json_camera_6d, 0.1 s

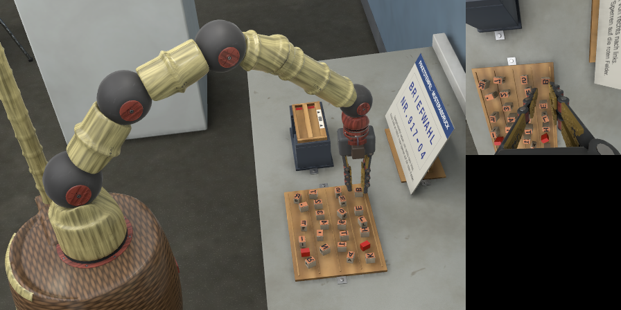R 334 76 1898, 13 75 64, 99 -9 -8, 26. Camera 1385, -13 -75 -64
{"arm": {"position": [0.334, 0.076, 1.898], "rotation": [0.005, -0.650, 0.760, 0.992, -0.092, -0.085], "gripper": 0.026}}

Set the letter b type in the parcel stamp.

{"arm": {"position": [0.340, 0.065, 1.908], "rotation": [0.048, -0.652, 0.756, 0.991, -0.063, -0.118], "gripper": 0.026}}
